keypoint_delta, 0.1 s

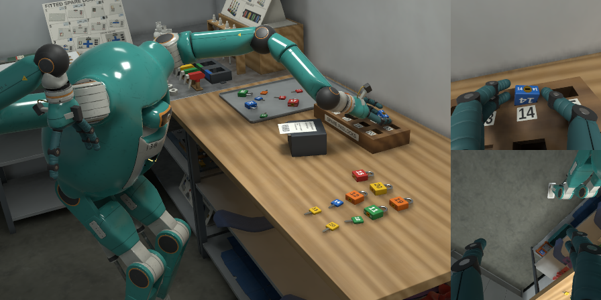R -396 565 1143, 0 100 0, 39 0 92, 126, tips 0 -75 146, 12 74 147, -12 74 147. L 454 748 1676, 81 45 37, 29 24 -93, 49, tips 0 34 145, 12 -33 147, -12 -33 146. Base. Camera 818, -3 45 89, 100 8 0

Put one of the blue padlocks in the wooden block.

L498501503502501496499499504t500501500i500500500m500499500 B500500500
